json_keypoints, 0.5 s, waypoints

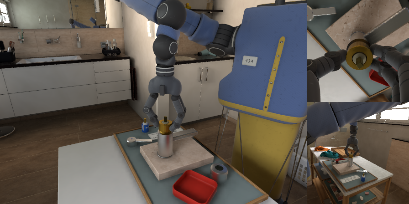R 606 -156 913, -1 0 -100, -50 87 0, 38, tips 0 -30 175, 15 31 177, -15 30 178. Camera 1077 259 1231, -66 -66 -35, -70 71 -1
{"arm": {"points": [607.4, -155.2, 1032.6, 620.8, -180.7, 912.5, 592.0, -130.5, 912.6], "thumb": [0.0, -29.9, 175.3], "index": [15.2, 30.5, 177.5], "middle": [-15.2, 30.5, 177.6]}}

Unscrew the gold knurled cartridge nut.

{"arm": {"points": [608.2, -154.4, 1035.4, 629.0, -156.2, 915.3, 585.7, -152.0, 915.6], "thumb": [0.0, 0.7, 162.6], "index": [15.2, 3.6, 168.4], "middle": [-15.2, 3.6, 168.6]}}
